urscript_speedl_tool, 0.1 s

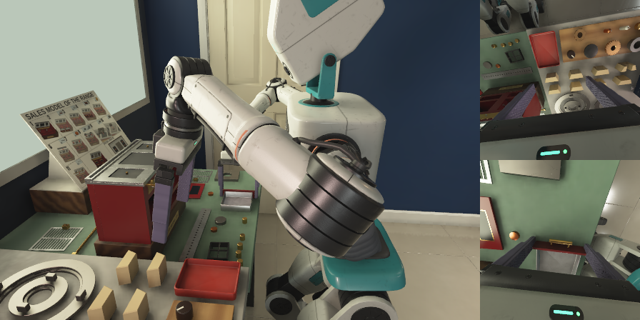R -9 576 1059, -1 99 -14, 99 0 -12, 121. L -131 323 518, -19 98 3, -12 0 -99, 128. Base. Camera 592, 0 38 92, 100 1 0

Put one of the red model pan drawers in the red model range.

speedl(in_tool([-0.014, 0.002, -0.078, 0.00, 0.00, 0.00]), a=5) # right
rq_move(33) # right
speedl(in_tool([0.000, 0.000, 0.000, 0.00, 0.00, 0.00]), a=5) # left
rq_move(0) # left
set_base([0.000, 0.000, 0.00])
